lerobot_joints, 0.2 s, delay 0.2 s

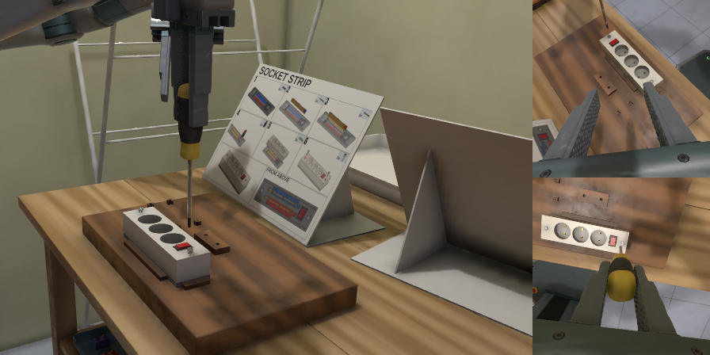R joints 122 42 -99 106 -64 96 -127, 540 -214 283, 0 0 -100, 19 -98 0, 29. L joints 94 29 -74 82 125 -84 -55, 612 18 263, -26 -61 -75, -92 39 0, 56. Torso joints 606. Base. Camera 276 -952 463, 43 84 -32, 89 -45 5
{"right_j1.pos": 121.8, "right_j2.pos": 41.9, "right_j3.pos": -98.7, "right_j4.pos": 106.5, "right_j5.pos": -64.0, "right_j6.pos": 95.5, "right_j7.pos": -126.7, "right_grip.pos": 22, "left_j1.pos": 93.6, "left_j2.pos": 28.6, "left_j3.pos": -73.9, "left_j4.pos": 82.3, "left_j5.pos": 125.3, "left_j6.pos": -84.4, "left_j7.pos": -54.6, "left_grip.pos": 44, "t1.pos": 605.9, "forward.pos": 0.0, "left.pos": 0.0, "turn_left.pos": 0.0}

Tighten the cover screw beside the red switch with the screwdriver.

{"right_j1.pos": 120.8, "right_j2.pos": 42.5, "right_j3.pos": -99.1, "right_j4.pos": 107.7, "right_j5.pos": -65.1, "right_j6.pos": 94.5, "right_j7.pos": -126.4, "right_grip.pos": 15, "left_j1.pos": 93.7, "left_j2.pos": 28.5, "left_j3.pos": -73.9, "left_j4.pos": 82.2, "left_j5.pos": 125.2, "left_j6.pos": -84.4, "left_j7.pos": -54.5, "left_grip.pos": 44, "t1.pos": 605.8, "forward.pos": 0.0, "left.pos": 0.0, "turn_left.pos": 0.0}
